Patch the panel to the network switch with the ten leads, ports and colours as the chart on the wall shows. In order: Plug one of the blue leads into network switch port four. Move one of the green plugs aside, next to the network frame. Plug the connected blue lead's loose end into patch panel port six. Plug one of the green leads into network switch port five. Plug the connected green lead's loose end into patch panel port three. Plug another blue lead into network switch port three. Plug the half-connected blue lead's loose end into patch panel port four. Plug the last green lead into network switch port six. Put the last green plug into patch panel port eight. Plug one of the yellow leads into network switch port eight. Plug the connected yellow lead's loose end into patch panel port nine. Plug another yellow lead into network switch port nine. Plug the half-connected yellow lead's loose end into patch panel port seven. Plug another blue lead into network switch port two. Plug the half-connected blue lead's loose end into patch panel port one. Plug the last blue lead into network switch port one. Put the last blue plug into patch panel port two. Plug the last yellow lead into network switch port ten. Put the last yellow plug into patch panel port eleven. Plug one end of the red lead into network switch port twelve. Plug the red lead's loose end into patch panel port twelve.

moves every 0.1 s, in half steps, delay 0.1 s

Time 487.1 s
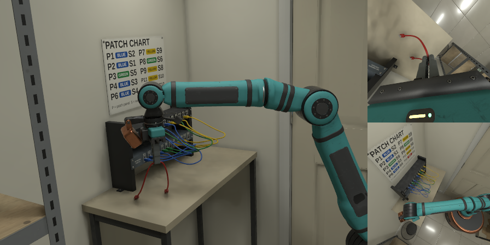C513 R474607549500600501532500405005

R534600412
R531608422
R524614434
R522616448
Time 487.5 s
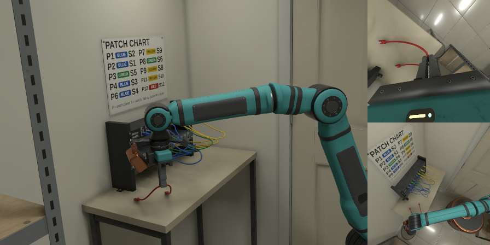C513 R478624536500600500532500405005

R517608463
R512598479
R506584489
R504572495
